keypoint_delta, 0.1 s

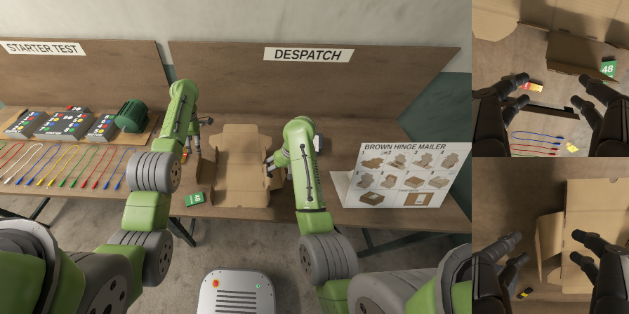R 178 598 383, 1 99 12, -100 0 2, 70, tips 18 -48 147, 18 38 147, -18 38 147, -18 -40 147. L -183 592 523, -4 100 -2, 16 -2 -99, 70, tips 18 48 147, 18 -38 147, -18 -40 147, -18 40 147. Base. Camera 1562, 0 80 61, 100 0 0

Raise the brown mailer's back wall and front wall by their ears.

R470510471481497517518497516t500509500i500488500m500488500r500512500 L527501518530502530476499469t500491500i500512500m500512500r500488500 B500500500
